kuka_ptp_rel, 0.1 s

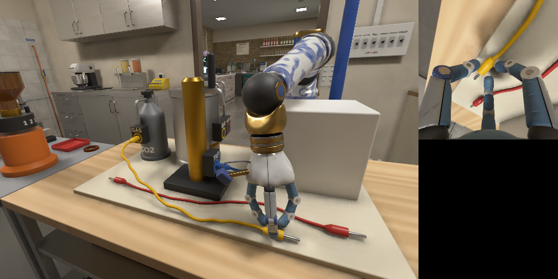R joints -9 74 -39 44 52 67 149, 732 -8 822, 14 16 -98, -98 -13 -16, 26, tips 0 -24 147, 17 11 146, -16 10 146. Torso joints 519. Base. Camera 1056 20 1114, -84 -42 -34, -43 90 -4

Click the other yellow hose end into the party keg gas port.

PTP_REL {A1 -0.06, A2 -0.61, A3 -0.10, A4 0.13, A5 -0.23, A6 0.47, A7 0.12}
GRIP(36.1)
